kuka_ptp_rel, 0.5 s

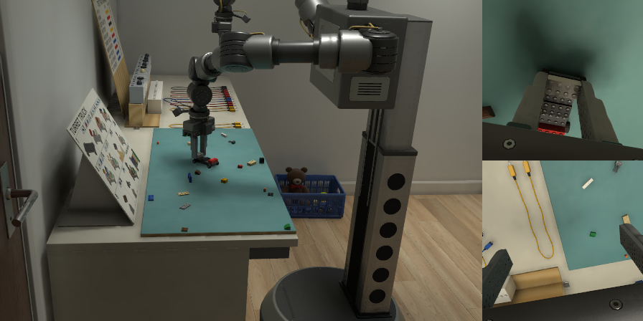R joints -29 136 33 123 -62 29 154, 425 -378 323, 0 0 -100, 0 100 0, 110. L joints 88 -12 -116 65 -66 9 -55, 527 -44 43, 0 0 -100, -70 -72 0, 31. Torso joints 761. Base. Camera 609 1610 668, -13 -92 -36, -99 12 4

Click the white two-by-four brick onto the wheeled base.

R: PTP_REL {A1 -0.06, A2 0.01, A3 -0.02, A4 -0.06, A5 0.02, A6 -0.02, A7 -0.04}
L: PTP_REL {A1 -0.18, A2 0.01, A3 -0.23, A4 -0.45, A5 0.18, A6 0.12, A7 -0.38}
L: GRIP(0.4)
